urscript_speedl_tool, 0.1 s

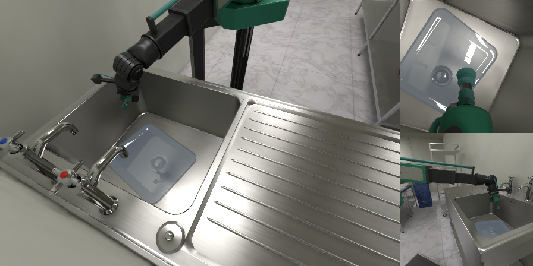R -299 476 497, -41 91 9, -16 -17 97, 40. Camera 763, -3 79 61, 100 4 0

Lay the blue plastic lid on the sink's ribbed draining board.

speedl(in_tool([-0.091, -0.112, 0.182, 0.29, -0.56, 0.01]), a=5)
rq_move(0)
